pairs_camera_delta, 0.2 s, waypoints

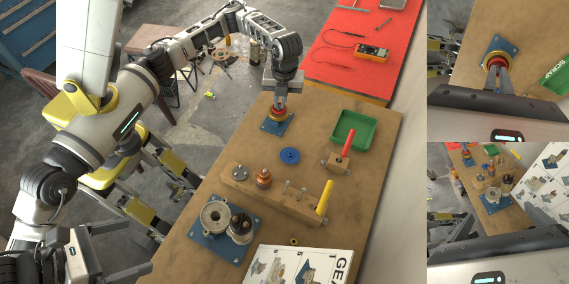R -154 198 513, 78 -3 62, 57 45 -69, 110. L 207 -120 835, 11 56 82, 97 13 -22, 9. Base. Camera 731, -11 -56 -82

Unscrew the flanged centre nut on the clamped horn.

R: position x=+0 y=+0 z=+0 | L: position x=+0 y=+1 z=+1 rotation rx=-0.4 ry=-2.0 rz=-2.9 grip=+8 | base forward=+0 left=+0 turn_left=+0.0
